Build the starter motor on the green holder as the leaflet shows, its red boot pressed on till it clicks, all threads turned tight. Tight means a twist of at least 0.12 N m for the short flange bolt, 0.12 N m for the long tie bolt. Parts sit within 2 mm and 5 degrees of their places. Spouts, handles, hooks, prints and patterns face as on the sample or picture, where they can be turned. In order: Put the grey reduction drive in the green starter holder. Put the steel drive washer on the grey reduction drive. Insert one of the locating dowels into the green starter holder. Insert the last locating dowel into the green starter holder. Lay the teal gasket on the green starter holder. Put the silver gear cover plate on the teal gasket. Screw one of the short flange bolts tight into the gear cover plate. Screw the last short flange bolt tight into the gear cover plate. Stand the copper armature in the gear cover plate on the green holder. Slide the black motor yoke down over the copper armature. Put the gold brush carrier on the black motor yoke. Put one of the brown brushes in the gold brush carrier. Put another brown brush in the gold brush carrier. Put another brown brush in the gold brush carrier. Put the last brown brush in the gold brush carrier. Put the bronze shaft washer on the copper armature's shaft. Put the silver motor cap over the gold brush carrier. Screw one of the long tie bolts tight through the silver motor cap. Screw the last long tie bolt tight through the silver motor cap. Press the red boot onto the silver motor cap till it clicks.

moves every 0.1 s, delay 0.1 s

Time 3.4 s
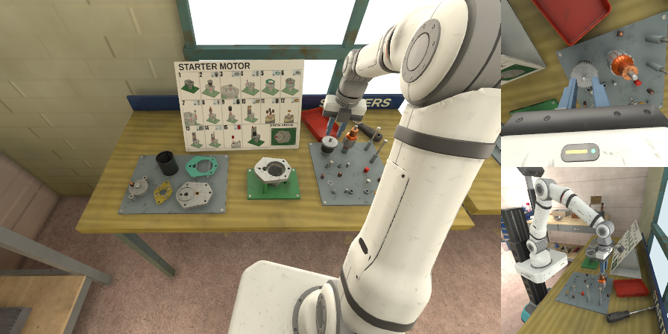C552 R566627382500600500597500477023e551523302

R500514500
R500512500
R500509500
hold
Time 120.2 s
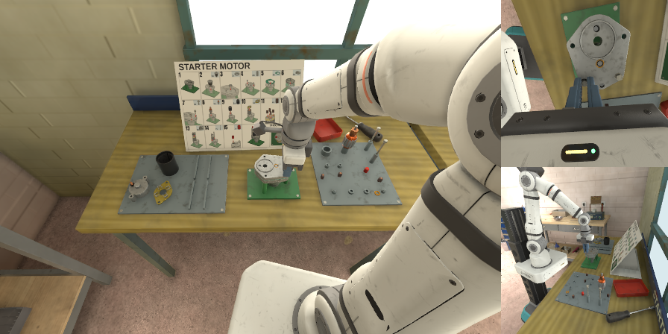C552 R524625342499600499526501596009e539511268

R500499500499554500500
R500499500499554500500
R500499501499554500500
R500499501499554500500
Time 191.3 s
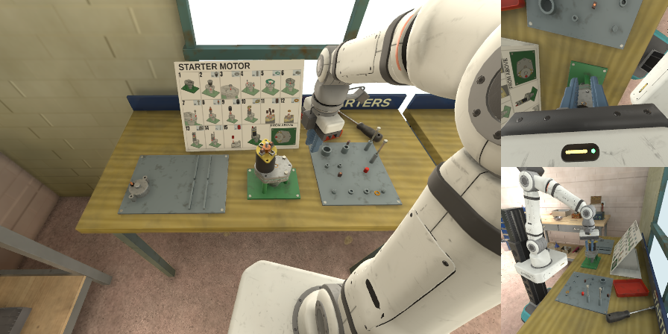C552 R546615354500600499526499403020e544512274

R546535501500516499500
R544535501500517499500
R539534502500517499500
R533532502500517499500
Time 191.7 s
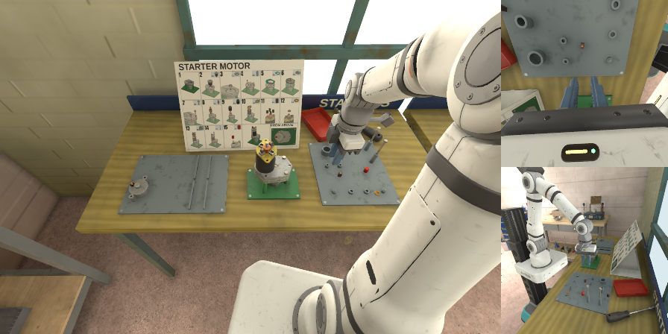C552 R565630355500600499501499400020e550515284

R522527501500516500500
R512521500500514500500
R505513500500508499500
R502506500
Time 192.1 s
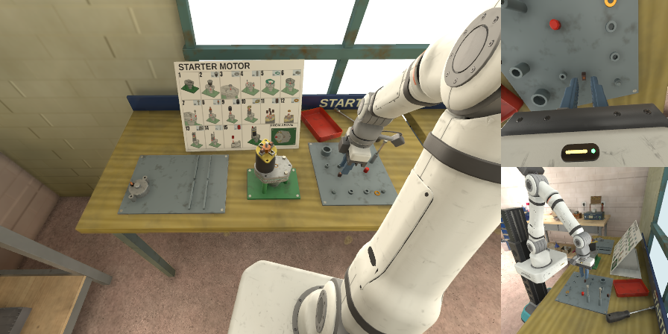C552 R573641355500600499480499402020e554518291

hold
R500500500501500500500
hold
hold
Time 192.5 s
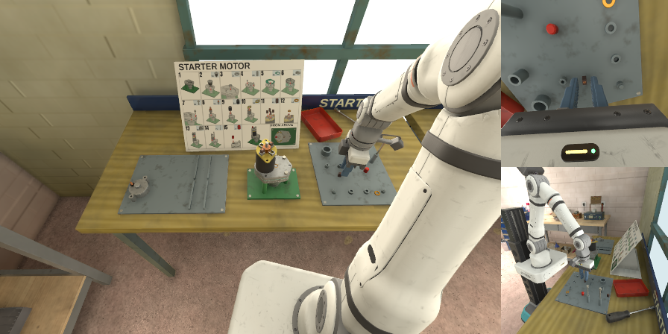C552 R573642355500600500479500402020e554518291

R499503500500499500500
R499507501500498500500
R500509501500498500500
R500508500
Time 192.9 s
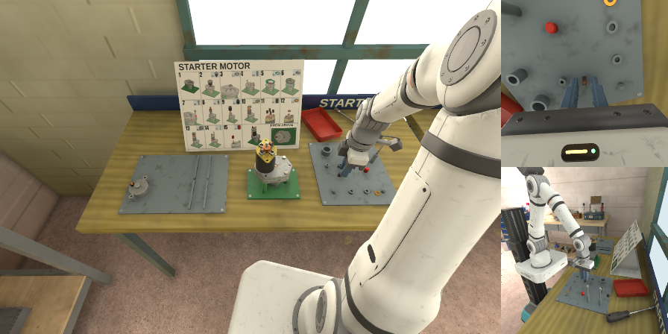C552 R573644355500600500481500402020e554519293

R500506499
R500505500
hold
hold
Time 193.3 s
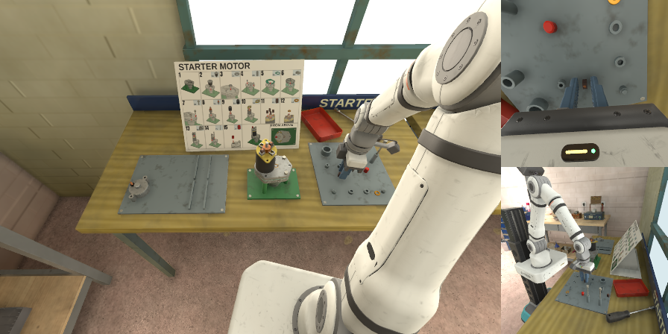C552 R573647355500600500481500402020e555519294

R500499499500500500480
hold
R500500500
hold
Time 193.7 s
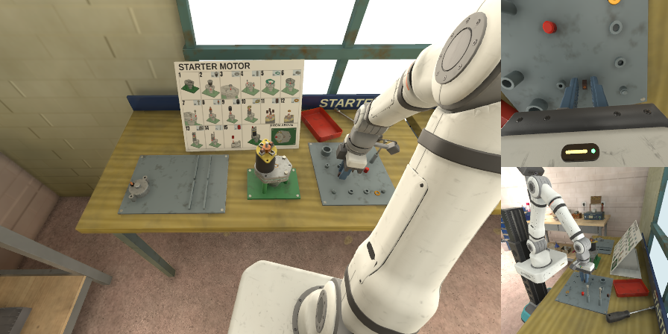C552 R573646355500600500481500402015e555519294

hold
hold
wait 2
R500497500
R499493499
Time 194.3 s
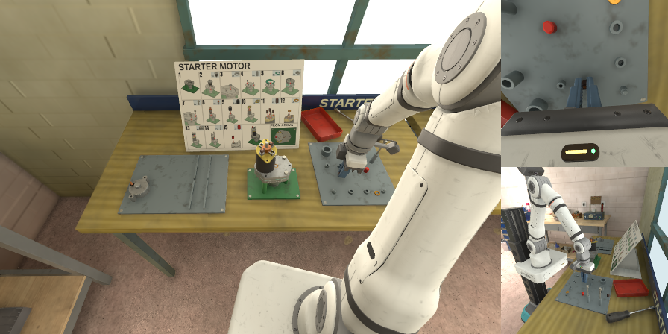C552 R573646355500600500481500402007e555519294

R495486499500504500500
R490480498500507500500
R480471497500509500500
R471465495500510500500
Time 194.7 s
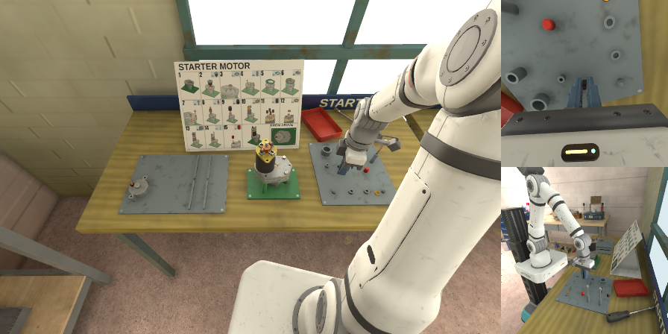C552 R570640355500600500474500403007e551516287

R464463493500510500500
R462464493500509501500
R460464493500508501500
R459465493500508500500
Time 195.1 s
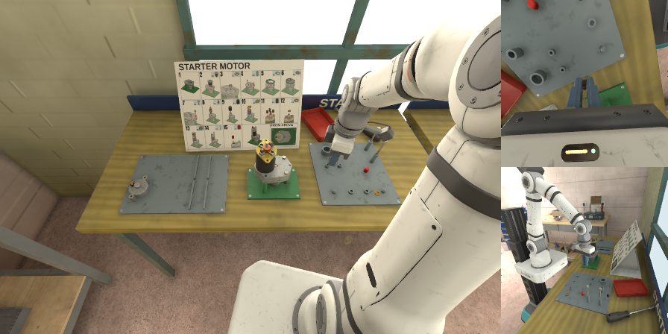C552 R555624352501600500461500408007e544512274

R458466493500508500500
R458467493500508501500
R457468493499508501500
R456469493499508501500
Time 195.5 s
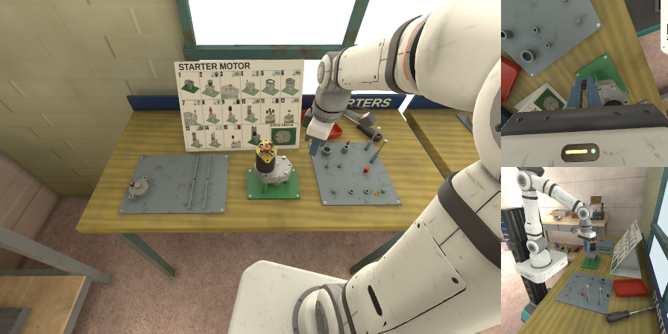C552 R537609349501600500450501413007e541510264

R456472493500509501500
R457476493500510501500
R463486494500512501500
R472497496500513500500
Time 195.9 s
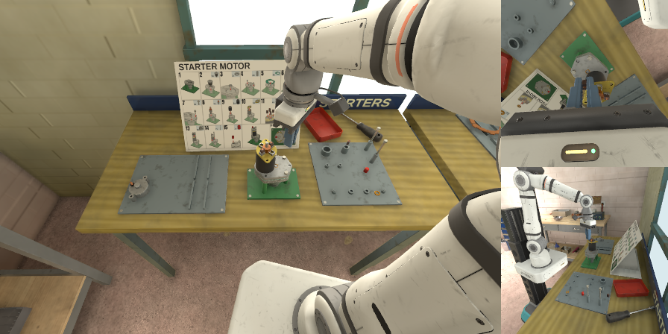C552 R518598346501600500438501421007e540510260

R485506498500509500500
R495510500
R500509501
R500505500
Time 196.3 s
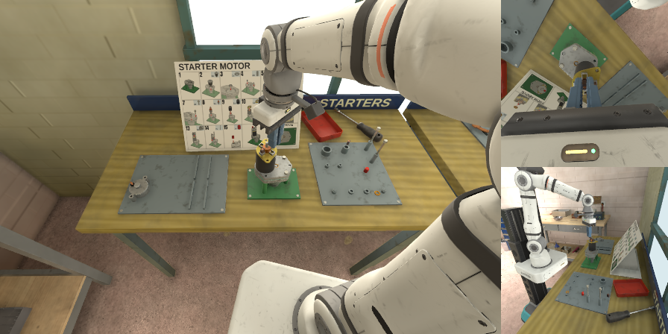C552 R513600345501600500430501428007e540510261

R500502500
hold
hold
hold
R500503500
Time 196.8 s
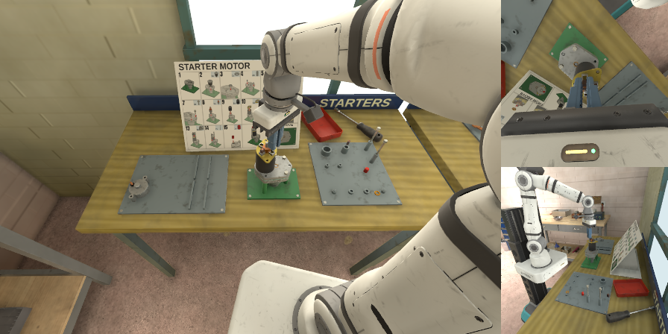C552 R513601345501600500430501428007e540510262

R500507500
R500508500
R500507500
R500507500
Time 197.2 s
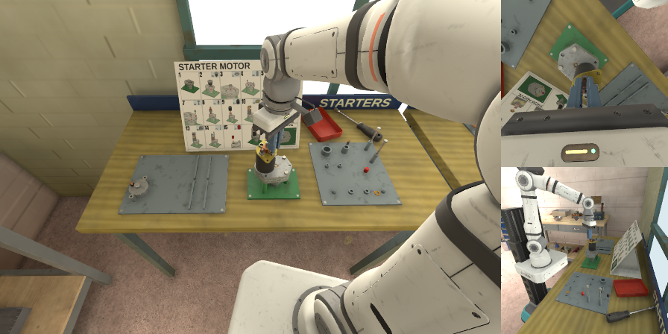C552 R513604345501600500430501428007e539510263

R500507500
R500506500
R500506500499499500500
hold
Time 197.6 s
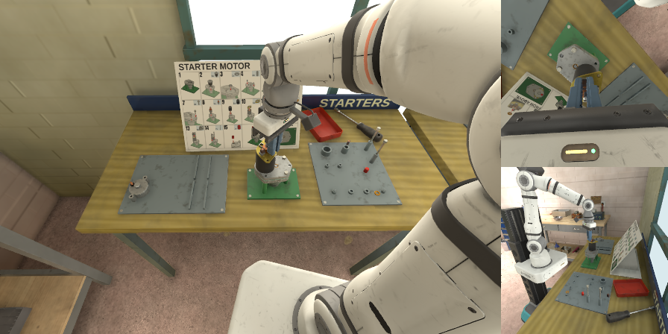C552 R513606345501600500430501428007e539510264

hold
R500501500
R500500500500500500510
R500500500500500500507
hold
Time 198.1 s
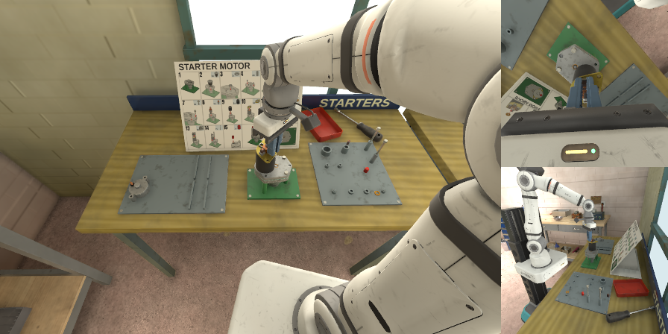C552 R513607345501600500431500428009e539510264

hold
hold
hold
R500495500
R500491500
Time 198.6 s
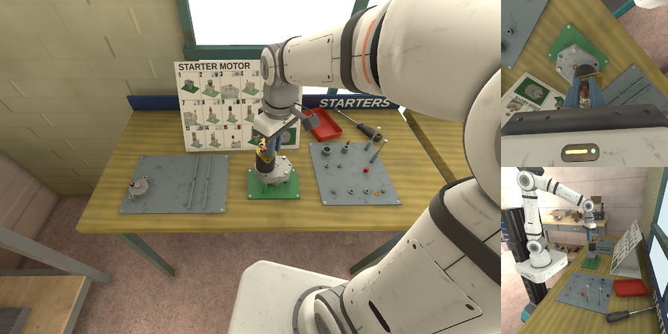C552 R513606345501600500431500428014e539510264

R500487499
R501485500500499500506
R503486501500493500500
R505489503500486500500
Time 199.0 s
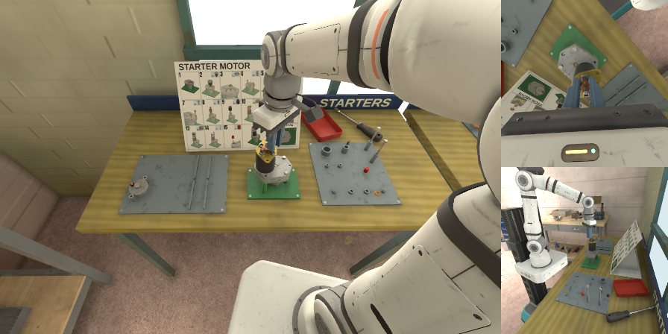C552 R513600345501600500434500425020e540510262

R510494506500482500500
R515498510500481500500
R520502513500481500500
R524505515500481500500
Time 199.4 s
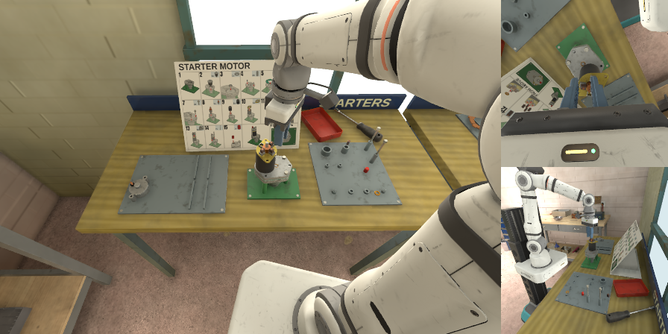C552 R519599349500600500457500410020e540510263

R528508518500481500500
R531511520500482500500
R534513522500482499500
R537515523500481499500
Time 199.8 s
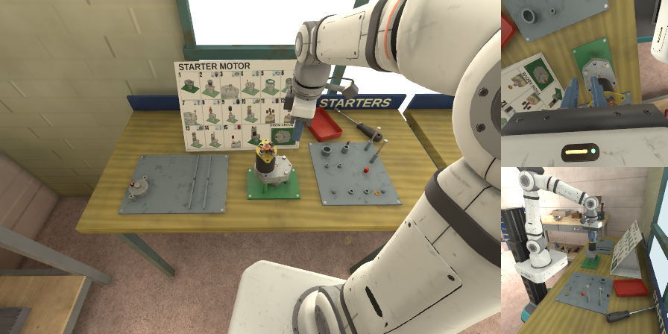C552 R532603358500600499483499401020e541511271

R539518525500481500500
R540520526500481500500
R541521526500481499500
R541521526501481499500
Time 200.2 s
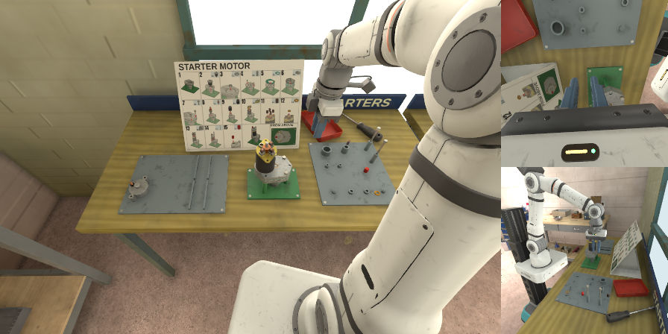C552 R550612368500600499512499401020e544515284

R541522526501481500500
R541523526500481500500
R539524525500481499500
R537524524501481499500
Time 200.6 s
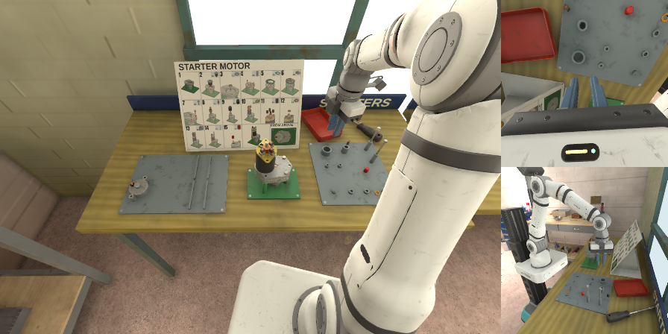C552 R567622379500600499539499408020e551521298

R535523522501481500500
R533522520500481500500
R529522518500481499500
R525520516500481499500
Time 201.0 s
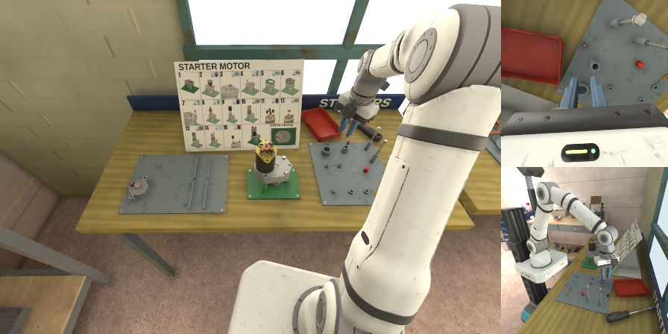C552 R581632388500600499563499423020e559529310

R521518513500481500500
R517517511501482500500
R512515507501482500500
R507512504500484500500
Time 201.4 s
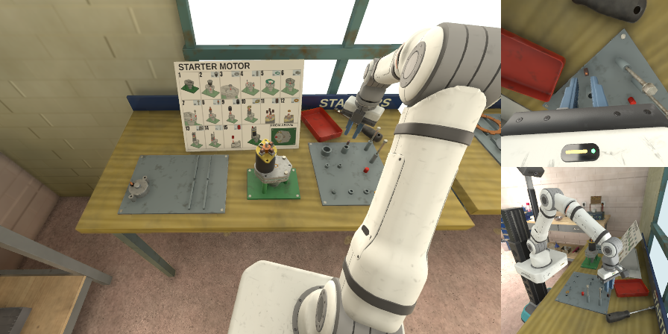C552 R589639393500600499582500443020e563535316

R503508502500490500500
R501505501
hold
hold
